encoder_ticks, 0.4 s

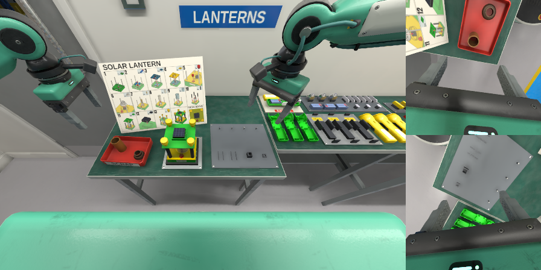R joints 143 42 -126 123 -56 75 114, 443 -189 234, 0 0 -100, 76 65 0, 90. L joints 102 73 -81 122 104 -105 -38, 446 360 217, 1 0 -100, -100 -1 -1, 90. Torso joints 530. Base. Head 0 52. Camera 129 0 514, 61 0 -79, 0 -100 0
3675,2525,612,3447,1408,2896,3342,90,3213,2875,1126,3434,3230,852,1615,90,530,0,0,2048,2049,2638

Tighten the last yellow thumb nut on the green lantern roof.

3677,2528,610,3445,1407,2901,3338,90,3213,2874,1126,3434,3230,851,1615,90,530,0,0,2048,2049,2638
